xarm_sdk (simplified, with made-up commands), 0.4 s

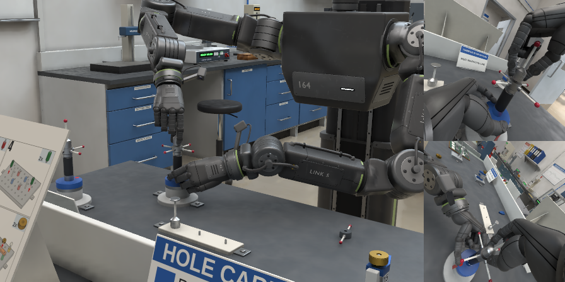R 502 -161 140, 1 0 -100, 71 70 1, 3, tips 8 29 104, 18 50 106, 5 38 58, -9 34 52, -18 34 47. L 498 -154 60, -12 -91 -41, -99 14 -2, 23, tips 13 -15 105, 13 -64 105, 5 -37 62, -8 -34 56, -18 -33 50. Base. Camera 1348 604 416, -76 -60 -24, -62 78 1
right.set_servo_cartesian([502.0, -160.6, 140.0, 179.5, 0.1, 134.5])
right.set_gripper_position(27)
right.move_thumb(7.5, 28.9, 104.0)
right.move_index(18.4, 50.0, 105.7)
right.move_middle(5.5, 38.0, 57.9)
right.move_ring(-8.5, 34.1, 52.5)
right.move_little(-18.3, 33.8, 46.7)
left.set_servo_cartesian([497.9, -153.8, 59.7, -177.0, -65.9, -100.6])
left.set_gripper_position(243)
left.move_thumb(12.5, -14.6, 104.8)
left.move_index(12.7, -63.7, 104.9)
left.move_middle(5.3, -36.7, 62.3)
left.move_ring(-8.1, -33.9, 55.5)
left.move_little(-18.1, -32.9, 50.1)
base.move(0.0, 0.0, 0.0)

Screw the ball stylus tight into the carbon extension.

right.set_servo_cartesian([503.0, -161.5, 139.0, 179.6, 0.1, 134.5])
right.set_gripper_position(0)
right.move_thumb(15.9, 33.8, 101.7)
right.move_index(14.6, 43.8, 103.2)
right.move_middle(5.4, 37.9, 57.5)
right.move_ring(-8.6, 34.1, 52.2)
right.move_little(-17.6, 33.8, 45.8)
left.set_servo_cartesian([499.0, -153.8, 48.9, -180.4, -64.8, -97.5])
left.set_gripper_position(325)
left.move_thumb(9.4, -12.6, 105.3)
left.move_index(5.6, -74.7, 104.1)
left.move_middle(5.2, -36.8, 62.9)
left.move_ring(-8.2, -33.1, 55.5)
left.move_little(-18.0, -33.0, 50.1)
base.move(-0.1, 0.0, 0.0)
